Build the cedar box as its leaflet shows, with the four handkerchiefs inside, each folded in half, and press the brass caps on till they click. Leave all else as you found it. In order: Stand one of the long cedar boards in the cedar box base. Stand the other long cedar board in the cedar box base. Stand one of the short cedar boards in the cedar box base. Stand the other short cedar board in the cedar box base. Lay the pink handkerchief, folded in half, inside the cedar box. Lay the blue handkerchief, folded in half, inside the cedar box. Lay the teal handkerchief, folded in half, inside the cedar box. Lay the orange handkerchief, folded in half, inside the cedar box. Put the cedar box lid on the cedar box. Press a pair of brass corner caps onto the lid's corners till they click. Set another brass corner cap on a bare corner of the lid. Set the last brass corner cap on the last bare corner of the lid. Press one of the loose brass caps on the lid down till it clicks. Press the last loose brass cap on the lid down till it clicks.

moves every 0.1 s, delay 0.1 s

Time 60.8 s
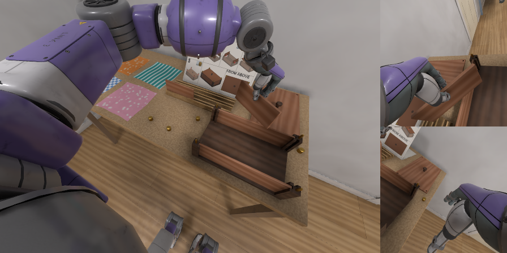C555 R611569261500600500547500588096t515488623i521606624m504606625r487607622e608524164 L562574328499600497402499482002t516463624i520445625m505446624r488449622e464526327 E529554

L521499470499516500500
L521500469499517500500
L522500468499517499500
L522500469499516499500
L522500470499517500500e528502492
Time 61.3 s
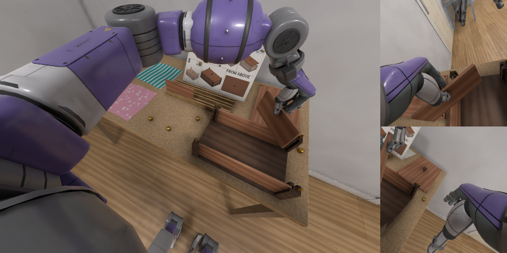C555 R611569261500600500547500588096t515488623i521606624m504606625r487607622e608524164 L572574313499600496400499509002t516463624i520445625m505446624r488449622e477529324 E529554

L522500470500517500500
L522500469500517500500
L521500470499516500500
L521501470499516499500
L518502474499516499500
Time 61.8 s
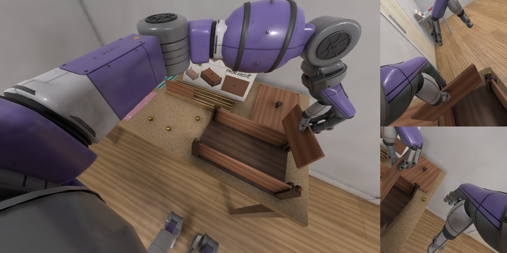C555 R611569261500600500547500588096t515488623i521606624m504606625r487607622e608524164 L585574295498600496409500542002t516463624i520445625m505446624r488449622e493531318 E529554

L514505480500514500500
L510511486500508500500
L507518491e508507494
L503518495
L501514498t499481492
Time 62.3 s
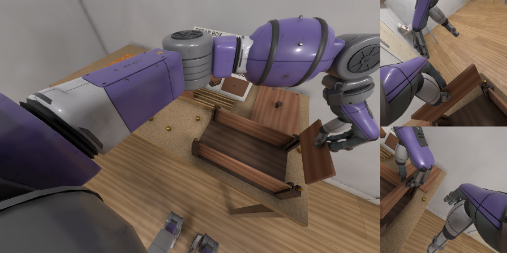C555 R611569261500600500547500588096t515488623i521606624m504606625r487607622e608524164 L590580288497600496416500554002t516463624i520445625m505446624r488449622e500535313 E529554

L499508500
hold
hold
hold
L502501501500503500500
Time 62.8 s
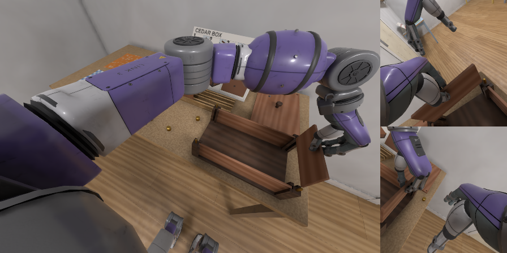C555 R611569261500600500547500588096t515488623i521606624m504606625r487607622e608524164 L590582288497600496416500554002t515463624i520445625m505446624r488449622e499536313 E529554

L502502502499506499500
L502503502499506499500
L501504502500505500500
L501505501
L501506500500501500500
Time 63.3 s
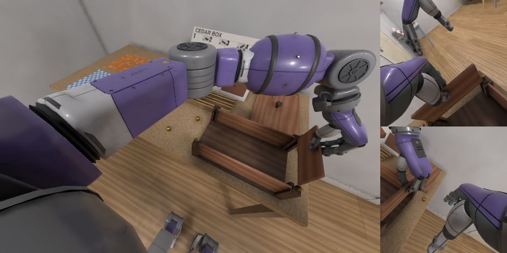C555 R611569261500600500547500588096t515488623i521606624m504606625r487607622e608524164 L591585289497600495421501561002t515463624i520445625m505446624r488449622e502538312 E529554

hold
hold
hold
L499502500501500499500
L499504499
L499504498502500498500
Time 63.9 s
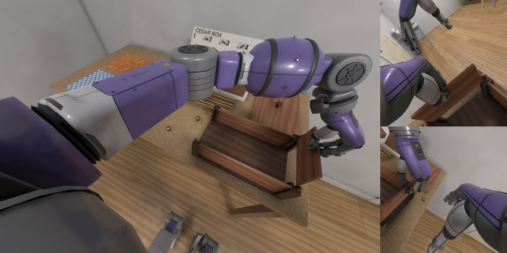C555 R611569261500600500547500588096t515488623i521606624m504606625r487607622e608524164 L591586289498600496421501561002t515463624i520445625m505446624r488449622e501540312 E529554

L499504498
L499504498502500499500
L499505498502500499500
hold
hold
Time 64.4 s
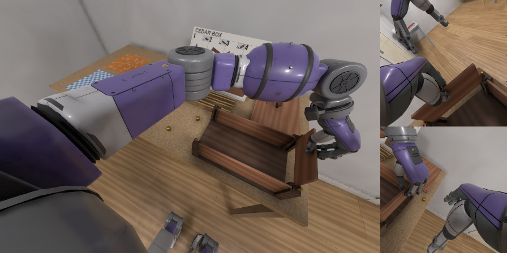C555 R611569261500600500547500588096t515488623i521606624m504606625r487607622e608524164 L591588288501600499421501561002t515463624i520445625m505446624r488449622e500540312 E529554

hold
L500503500
L500508500
L500513500
L500516500
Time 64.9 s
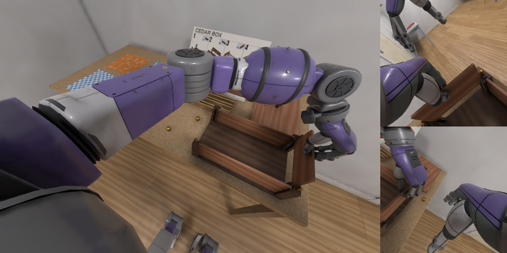C555 R611569261500600500547500588096t515488623i521606624m504606625r487607622e608524164 L591591288501600499421501561002t515463624i520445625m505446624r488449622e500542312 E529554

L500517500e501506499
L500519500
L500518500
L500517500
L500517500
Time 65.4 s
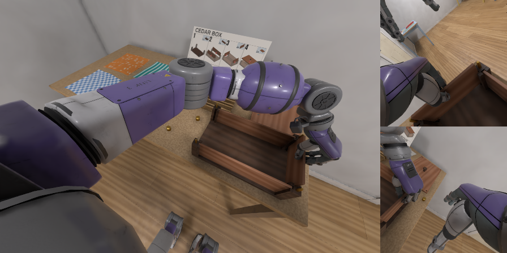C555 R611569261500600500547500588096t515488623i521606624m504606625r487607622e608524164 L591602288501600499421501561002t515463624i520445625m505446624r488449622e500547311 E529554

L500518500
L500515500
L500510500
L500505500
hold
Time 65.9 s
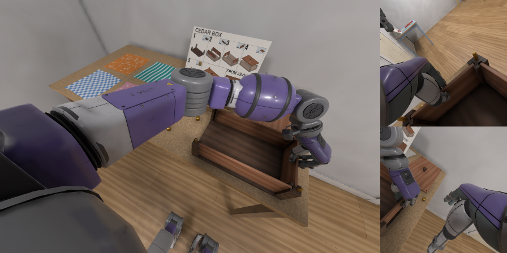C555 R611569261500600500547500588096t515488623i521606624m504606625r487607622e608524164 L591607288501600499421501561002t515463624i520445625m505447624r488449622e500550310 E529554

hold
Lt499486495i501509497m500504499r500502499
Lt499495499i500503499m500501500r500501500
Lt500501500i499499500m500499500r500499500
Lt500501500i499499500m500498500r500498500
Lt500501500i500498500m500498500r500497500
Lt500502500i500498500m500497500r500497500
Lt500505500i500494500m500493500r500493500
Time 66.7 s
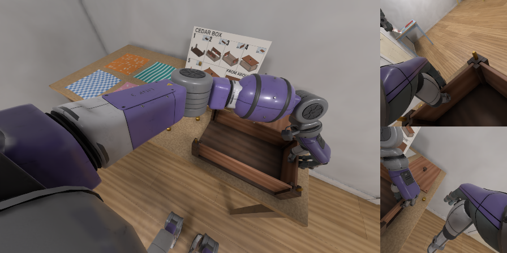C555 R611569261500600500547500588096t515488623i521606624m504606625r487607622e608524164 L591607288501600499421501561007t515466624i520443625m505444625r488447622e500551309 E529554

Lt500507500i500492500m500491500r500493499
Lt500504500i501494500r500492500
Lt500502500r500492500
hold
Lm499499500
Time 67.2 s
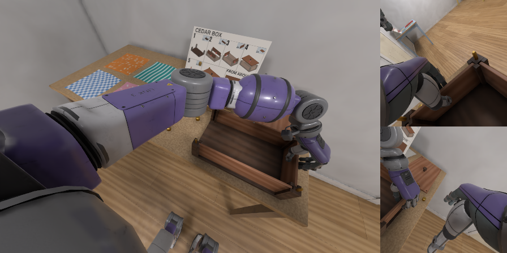C555 R611569261500600500547500588096t515488623i521606624m504606625r487607622e608524164 L591607288501600499421501561022t515472624i521435625m505435625r488435621e500551309 E529554

hold
hold
L500494500
L500486500500499500500
L500477500
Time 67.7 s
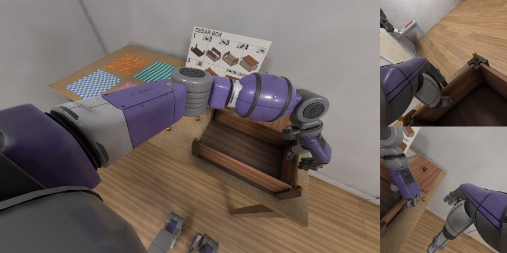C555 R611569261500600500547500588096t515488623i521606624m504606625r487607622e608524164 L591605288501600499420501560022t515472624i521435625m504434625r488434621e500549310 E529554

L500471501501498500500e499480506
L497464503501498501500e497475508
L494460507500497501500e493476510
L487469513499494501500e485482514
L482480519500491500500
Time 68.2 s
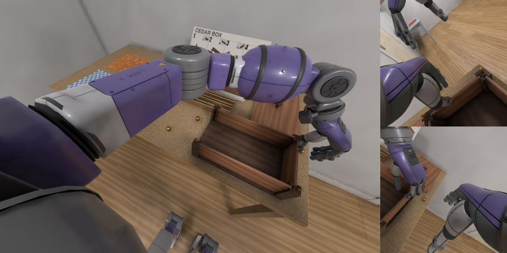C555 R611569261500600500547500588096t515488623i521606624m504606625r487607622e608524164 L588587291500600500417500556022t515472624i521435625m504434625r488434621e496538315 E529554

L475490526500488500500
L472496529500486500500
L469500532500485500500
L468500533500485500500e460494514
L467500533500486500500e461494511
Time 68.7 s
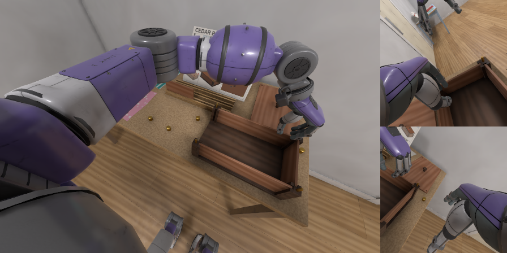C555 R611569261500600500547500588096t515488623i521606624m504606625r487607622e608524164 L573584306500600500406500533022t515472624i521435625m504434625r488434621e477535324 E529554

L467500534500486501500e462495509
L468501533499486501500e464497506
L469500534500486500500e464497504
L469500533500486500500e466497502
L467502533500486501500e466498501
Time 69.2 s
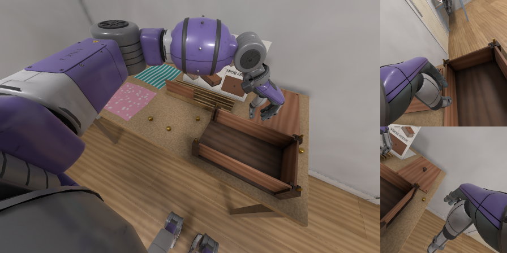C555 R611569261500600500547500588096t515488623i521606624m504606625r487607622e608524164 L554585326500600500400500505022t515472624i521435625m504434625r488434621e457534327 E529554

L467500533500486500500e467498500
L467500534500486500500e468498498
L468500533500486500500
L468499534500485500500
L468501533500486501500
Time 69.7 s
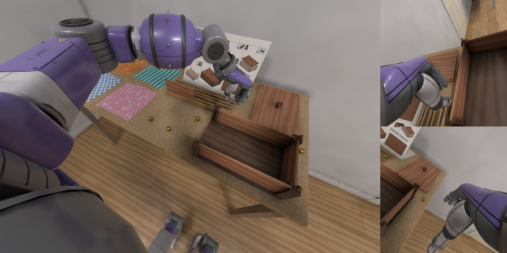C555 R611569261500600500547500588096t515488623i521606624m504606625r487607622e608524164 L538585342501600500402500481022t515472624i521435625m504434625r488434621e441533326 E529554

L468500534500486501500
L469500533500486500500
L469500533500486500500e481496495
L467500534500486500500e482495495
L468499533501486500500
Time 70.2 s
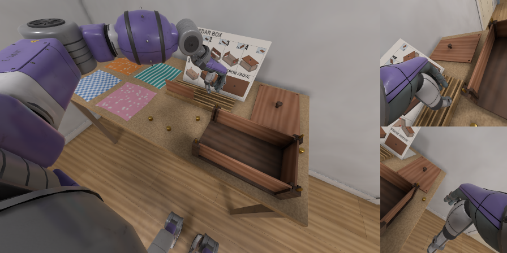C555 R611569261500600500547500588096t515488623i521606624m504606625r487607622e608524164 L521585360500600499410500456022t515472624i521435625m504434625r488434621e429532322 E529554

L468499533501485500500
L469500532500486500500
L468501533500486501500
L468500533500486501500
L468500534500486500500e494497497
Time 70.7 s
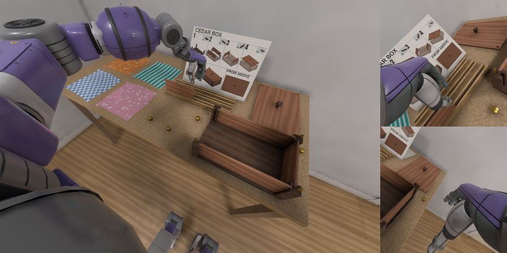C555 R611568261500600500547500588096t515488623i521606624m504606625r487607622e608524164 L503584377500600500425500434022t515472624i521435625m504434625r488434621e423532320 E529554

L469500532500486500500
L472501529501485500500
L475504526501484500500
L478511524500489500500
L480520521500494501500
